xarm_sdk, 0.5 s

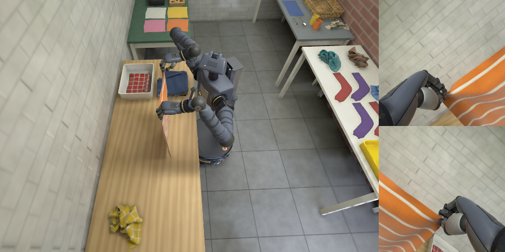R 392 -21 550, 48 -14 -87, 83 -25 50, 0, tips 16 49 121, 22 57 125, 4 53 124, -13 51 122, -28 53 109. L 516 274 549, 44 -23 -87, -77 40 -50, 0, tips 15 -46 122, 22 -58 126, 4 -53 124, -12 -50 122, -27 -52 110. Base. Camera 640 903 1423, -21 -48 -85, -91 41 -1
right.set_servo_cartesian([391.6, -21.4, 549.9, 150.0, -0.2, 73.6])
right.set_gripper_position(0)
right.move_thumb(15.6, 49.2, 121.1)
right.move_index(22.4, 56.7, 125.3)
right.move_middle(4.0, 52.7, 124.1)
right.move_ring(-12.7, 50.6, 121.5)
right.move_little(-28.0, 52.7, 109.3)
left.set_servo_cartesian([516.3, 274.1, 549.2, -150.0, 0.0, -117.8])
left.set_gripper_position(0)
left.move_thumb(15.4, -46.1, 122.0)
left.move_index(21.6, -57.9, 126.0)
left.move_middle(3.7, -53.4, 123.7)
left.move_ring(-12.4, -50.2, 121.6)
left.move_little(-27.1, -52.1, 109.6)
base.move(0.0, 0.0, 0.0)

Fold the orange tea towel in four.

right.set_servo_cartesian([369.4, -39.5, 550.1, 150.1, 0.2, 70.9])
right.move_thumb(18.3, 69.3, 110.1)
right.move_index(19.8, 40.6, 118.6)
right.move_middle(4.1, 48.5, 121.8)
right.move_little(-27.9, 52.7, 109.3)
left.set_servo_cartesian([506.0, 253.2, 550.1, -150.1, 0.1, -120.1])
left.move_thumb(18.9, -68.0, 110.8)
left.move_index(19.8, -38.7, 118.0)
left.move_middle(4.9, -49.0, 121.9)
left.move_ring(-12.5, -50.1, 121.6)
